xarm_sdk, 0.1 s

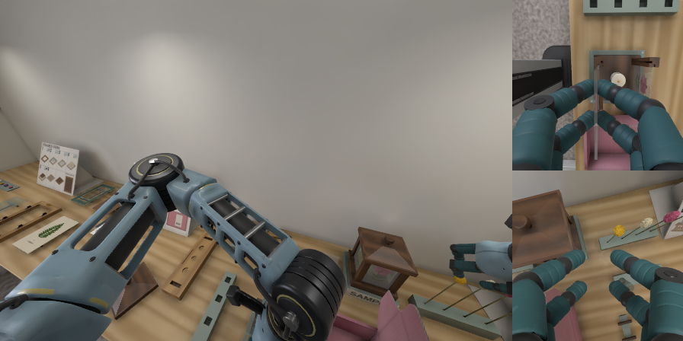R 507 -341 1140, 45 -11 -88, -24 -97 0, 23, tips 19 -19 131, 19 20 131, -19 20 131, -19 -20 131. L 248 59 1086, -3 22 -97, 100 0 -3, 0, tips 19 4 130, 19 -8 131, -19 -7 130, -19 5 130. Base. Head 21 30. Camera 138 30 1522, 81 31 -51, 35 -94 0
right.set_servo_cartesian([506.5, -341.5, 1140.0, -180.0, -27.9, -13.7])
right.set_gripper_position(178)
right.move_thumb(19.0, -19.5, 131.0)
right.move_index(18.6, 20.2, 130.9)
right.move_middle(-18.6, 20.0, 130.8)
right.move_ring(-18.6, -19.7, 130.9)
left.set_servo_cartesian([247.7, 58.5, 1086.1, -178.1, -12.9, 89.6])
left.set_gripper_position(0)
left.move_thumb(18.7, 4.4, 130.1)
left.move_index(18.6, -7.6, 130.6)
left.move_middle(-18.6, -7.2, 130.2)
left.move_ring(-18.6, 5.0, 129.9)
base.move(0.0, 0.0, 0.0)
head.move(20.7, 30.2)

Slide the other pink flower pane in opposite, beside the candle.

right.set_servo_cartesian([506.7, -341.4, 1140.0, -180.0, -27.9, -13.7])
right.set_gripper_position(180)
right.move_thumb(19.0, -19.7, 131.1)
right.move_index(18.6, 19.7, 131.0)
right.move_middle(-18.6, 20.3, 130.9)
right.move_ring(-18.6, -20.0, 131.0)
left.set_servo_cartesian([247.5, 58.0, 1057.8, -178.1, -12.9, 89.6])
left.move_thumb(18.7, -20.7, 113.1)
left.move_index(18.6, 31.2, 98.4)
left.move_middle(-18.6, 30.3, 100.0)
left.move_ring(-18.6, -30.0, 101.9)
base.move(-0.1, -0.1, 0.0)
